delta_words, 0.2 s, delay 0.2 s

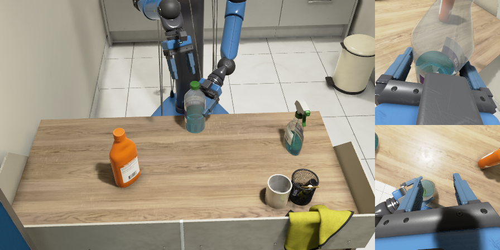R -31 854 1101, 19 87 -46, -84 -10 -53, 61. L 10 1061 1144, -59 36 -72, -77 0 63, 94. Camera 1169, -1 71 70, 100 2 0

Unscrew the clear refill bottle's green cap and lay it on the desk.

R right 0 L left 3 near 3 tipaway 0
